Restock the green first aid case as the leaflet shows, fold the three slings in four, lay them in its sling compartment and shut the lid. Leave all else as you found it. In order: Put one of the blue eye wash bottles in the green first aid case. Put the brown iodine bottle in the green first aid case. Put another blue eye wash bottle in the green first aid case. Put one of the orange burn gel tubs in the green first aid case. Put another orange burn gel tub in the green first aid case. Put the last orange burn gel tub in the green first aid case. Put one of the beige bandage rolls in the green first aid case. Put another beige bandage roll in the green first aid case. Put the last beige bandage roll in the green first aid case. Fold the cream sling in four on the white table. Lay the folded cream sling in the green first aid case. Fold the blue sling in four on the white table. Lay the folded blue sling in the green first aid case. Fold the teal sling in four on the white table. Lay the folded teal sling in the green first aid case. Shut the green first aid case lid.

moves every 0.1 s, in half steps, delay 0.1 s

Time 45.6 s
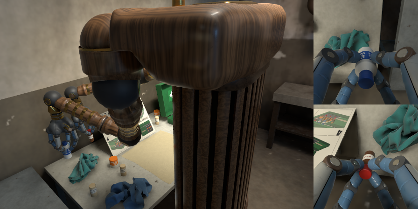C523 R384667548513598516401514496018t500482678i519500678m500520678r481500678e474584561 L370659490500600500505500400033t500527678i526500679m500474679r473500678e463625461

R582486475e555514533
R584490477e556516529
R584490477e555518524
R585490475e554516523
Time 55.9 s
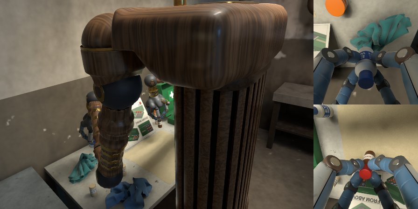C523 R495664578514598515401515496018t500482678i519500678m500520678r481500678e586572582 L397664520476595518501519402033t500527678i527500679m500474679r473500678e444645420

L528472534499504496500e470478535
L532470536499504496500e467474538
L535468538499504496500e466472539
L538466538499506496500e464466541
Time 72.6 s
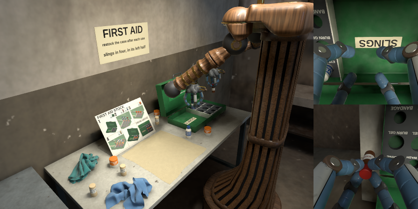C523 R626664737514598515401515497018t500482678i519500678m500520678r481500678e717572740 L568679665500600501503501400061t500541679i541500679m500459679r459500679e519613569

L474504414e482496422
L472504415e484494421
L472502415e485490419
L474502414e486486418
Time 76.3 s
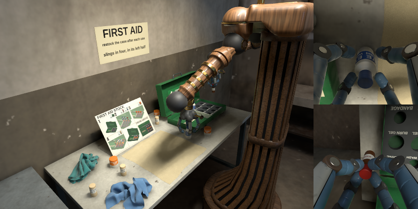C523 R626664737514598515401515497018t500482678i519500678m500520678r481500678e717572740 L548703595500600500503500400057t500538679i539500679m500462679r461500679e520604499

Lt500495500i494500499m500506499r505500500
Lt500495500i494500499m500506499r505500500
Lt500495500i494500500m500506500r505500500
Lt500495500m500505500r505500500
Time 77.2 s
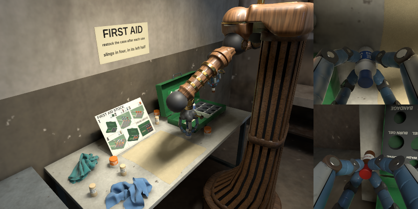C523 R626664737514598515401515497018t500482678i519500678m500520678r481500678e717572740 L548703595500600500503500400037t500527680i528500680m500471679r472500679e520604499

Lt500486493i480500489m500521490r518500489
Lt500485493i479500488m500521489r520500489
Li480500489
hold
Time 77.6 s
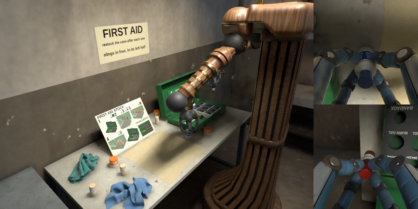C523 R626664737514598515401515497018t500482678i519500678m500520678r481500678e717572740 L548703595500600500503500400033t500526678i526500678m500473678r473500678e520604499

Li480501490
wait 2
L501488499
L501476499
L500458497
L501440499
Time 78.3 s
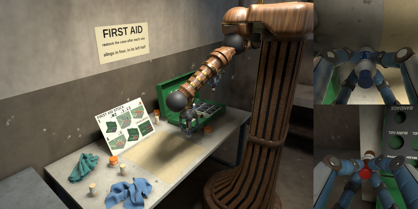C523 R626664737514598515401515497018t500482678i519500678m500520678r481500678e717572740 L548701595500600500503500400033t500526678i526500678m500473678r473500678e520603499

L506428509
L511428523
L518444547
L528466568
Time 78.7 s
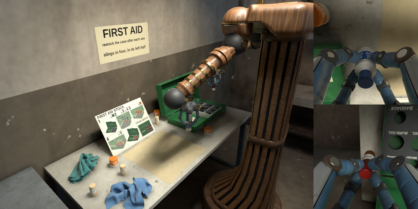C523 R626664737514598515401515497018t500482678i519500678m500520678r481500678e717572740 L549686598500600500503500400033t500526678i526500678m500473678r473500678e517599500

L532478578
L532482578
L533482577
L533482577
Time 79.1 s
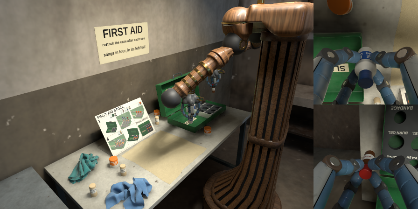C523 R626664737514598515401515497018t500482678i519500678m500520678r481500678e717572740 L554680612500600500503500400033t500526678i526500678m500473678r473500678e514607519

L532482578i480502489m501520489
L532482575
L528484568
L522486557
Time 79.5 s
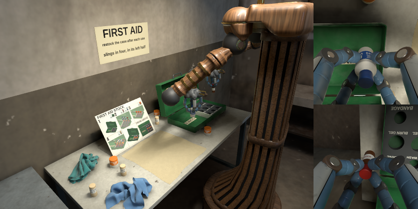C523 R626664737514598515401515497018t500482678i519500678m500520678r481500678e717572740 L562676632500600499503499400033t500526678i526500678m500473678r473500678e515612540

Rt501510495i483499491 L517490540
L510494521t500486493m501520490r519501490e501498530
L504496507e497496514
hold
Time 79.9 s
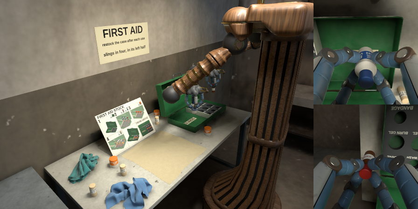C523 R626664737514598515401515497018t500482678i519500678m500520678r481500678e717572740 L566674642500600499503499400033t500526678i526500678m500474678r473500678e516614551

hold
hold
R497500497500498500500
R492502497500494500500
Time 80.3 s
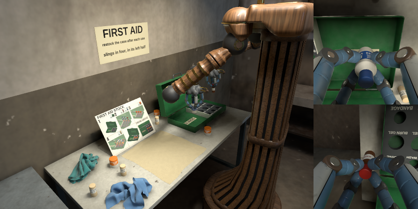C523 R626664737514598515401515497018t500482678i519500678m500520678r481500678e717572740 L566674643500600500503500400033t500526678i526500678m500474678r473500678e516613552

R484506496499490501500
R479510496499486501500
R473514496499482501500
R468514496499480501500
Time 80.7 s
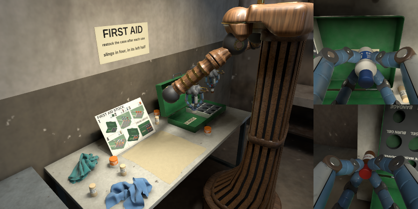C523 R623666737513598515402514489018t500482678i519500678m500520678r481500678e715573741 L566674643500600500503500400033t500526678i526500678m500474678r473500678e516613552

R466514494499480501500
R466514494499480501500
R468516496499480501500
R468516496497478500500
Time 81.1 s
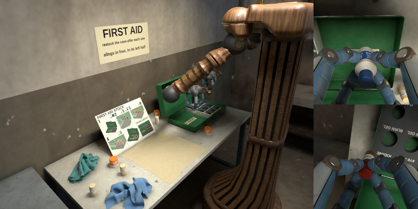C523 R615670736510598515404514474018t500482678i519500678m500520678r481500678e708574744 L566674643500600500503500400033t500526678i526500678m500474678r473500678e516613552

R469516494497478500500
R468516493497480503500
R468516496497480503500
R466520497499480501500 Li480503489r518501491
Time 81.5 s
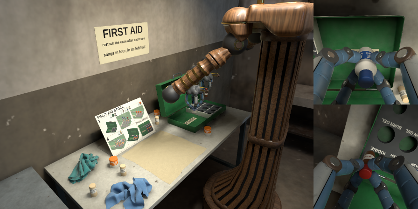C523 R608674736507599514410513458018t500482678i519500678m500520678r481500678e701575745 L566674643500600500503500400033t500526678i526500678m500474678r473500678e516613552

R470532501499486501500
R475544503500492503500
R487546504501496501500e477520497
R494542500
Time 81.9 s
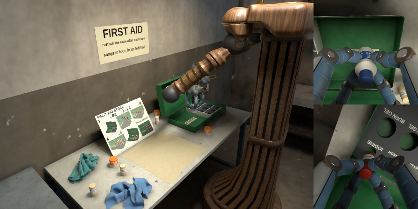C523 R602680736505599514415511449018t500482678i519500678m500520678r481500678e695579746 L566674643500600500503500400033t500527679i526501678m500474678r473500678e516613552

R499528499
R500516497
hold
hold
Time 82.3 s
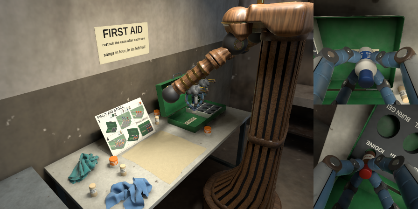C523 R600689737505599514415511448018t500482678i519500678m500520678r481500678e693582745 L566674643500600500503500400033t500527679i526501678m500474678r473500678e516613552

hold
R500500497
R501504496
R501508496
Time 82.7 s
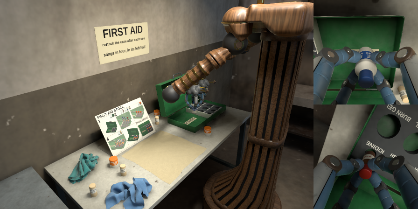C523 R600689737505599514415511448018t500482678i519500678m500520678r481500678e693582745 L566674643500600500503500400033t500527679i526501678m500474678r473500678e516613552

R500508497 Lm500519491r518502491
R500506497
R500506497
R500508497
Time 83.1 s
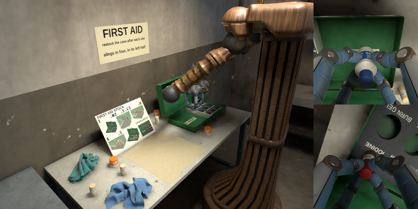C523 R600692736505599514415511448018t500482678i519500678m500520678r481500678e692583744 L566674643500600500503500400033t500527679i526501678m500474678r473501678e516613552

R500508497
R500506497
R500506497
R500508497
